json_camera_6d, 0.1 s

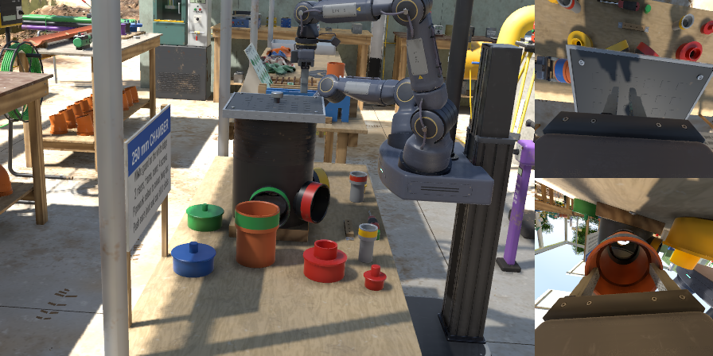R 35 -54 2321, -6 30 -95, 92 39 6, 92. L 111 -273 1936, -4 96 29, -2 29 -96, 18. Base. Camera 1420, 4 -95 -30
{"right": {"position": [0.035, -0.054, 2.321], "rotation": [-0.386, 0.871, 0.304, 0.920, 0.386, 0.062], "gripper": 0.092}, "left": {"position": [0.111, -0.273, 1.936], "rotation": [0.999, 0.045, -0.010, -0.023, 0.293, -0.956], "gripper": 0.018}, "base": [0.000, 0.000, 0.000]}

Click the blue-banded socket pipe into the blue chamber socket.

{"right": {"position": [0.035, -0.053, 2.310], "rotation": [-0.386, 0.874, 0.295, 0.921, 0.385, 0.063], "gripper": 0.094}, "left": {"position": [0.111, -0.273, 1.936], "rotation": [0.999, 0.045, -0.010, -0.023, 0.294, -0.955], "gripper": 0.018}, "base": [0.000, 0.000, 0.000]}
